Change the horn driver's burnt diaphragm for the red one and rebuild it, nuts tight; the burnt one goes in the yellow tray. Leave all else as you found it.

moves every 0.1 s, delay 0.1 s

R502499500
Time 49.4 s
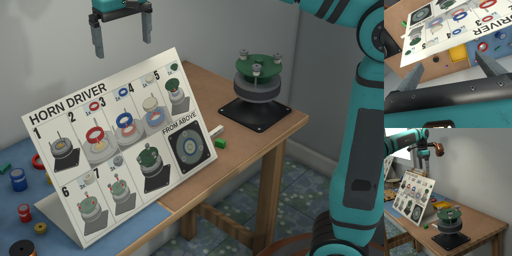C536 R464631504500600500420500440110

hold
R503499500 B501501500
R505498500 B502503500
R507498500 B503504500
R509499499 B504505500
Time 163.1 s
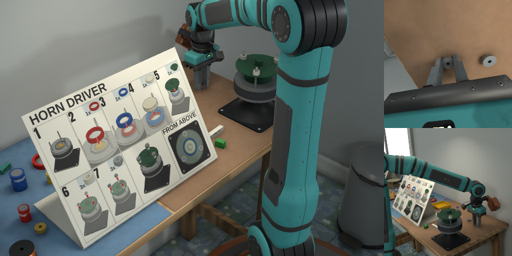C536 R511707591500600500430500428024

hold
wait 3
R500491499
R500480499
R500461499
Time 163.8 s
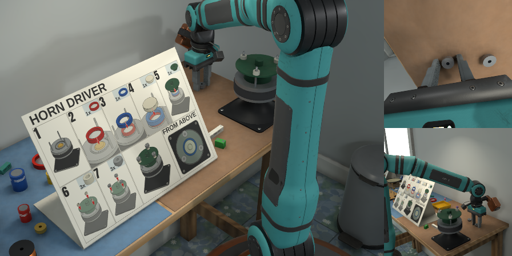C536 R511707591500600500430500428037

R501444499
R504430494
R509422488
R519418474
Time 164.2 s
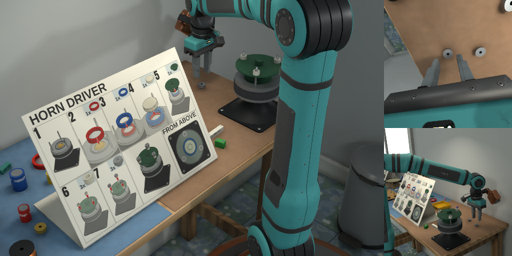C536 R511693590500600500430500428037

R529419461500500500497
R539427447
R545440439
R549459434
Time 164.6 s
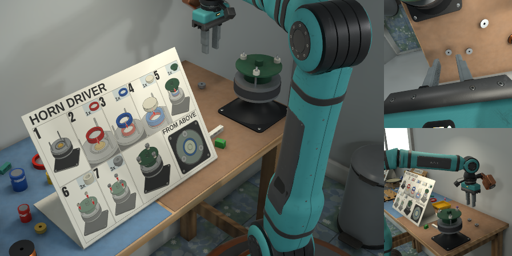C536 R518669581499600500430500428034

R550476432499500499497
R550489432
R548496435
R542499443
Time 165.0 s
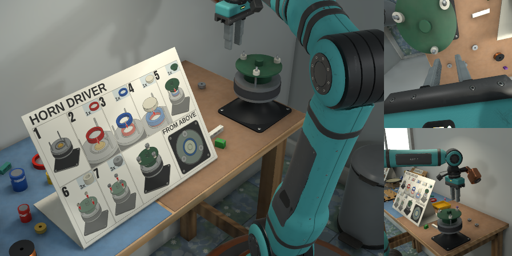C536 R533658561499600500430500428031

R534501454
R523503469
R514507482
R507517492
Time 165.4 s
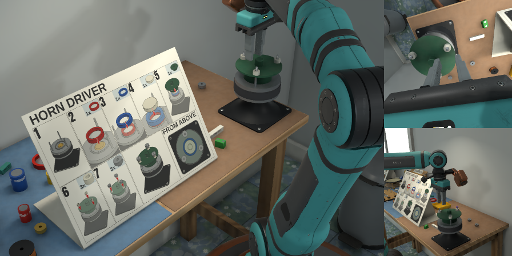C536 R544658545500600500430500428031

R503527497
R501529499
R500525499
R500516499
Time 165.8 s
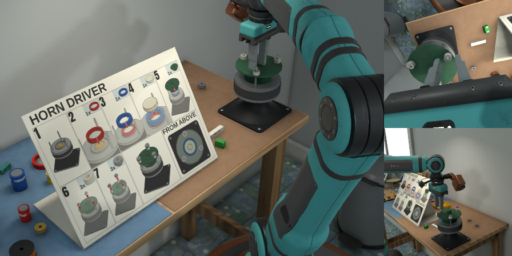C536 R545665543500600499430500428031

hold
hold
hold
hold
